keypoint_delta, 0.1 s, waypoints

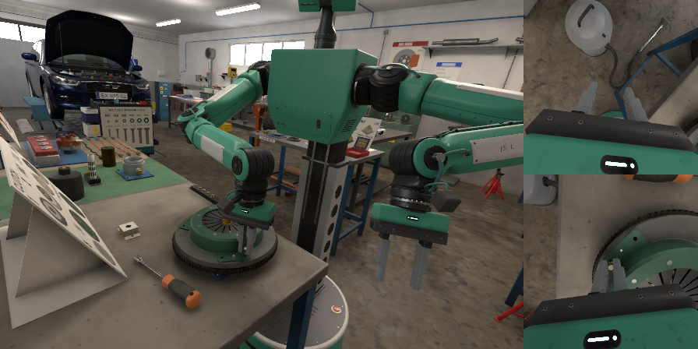R -5 368 525, -1 100 -1, -94 0 34, 9. L 264 293 365, -8 94 -33, -96 1 27, 46. Base. Camera 445, 3 33 94, 100 -9 0

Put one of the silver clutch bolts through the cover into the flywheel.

R500499499491500505508500499 L499500500502500501501500500 B500500500
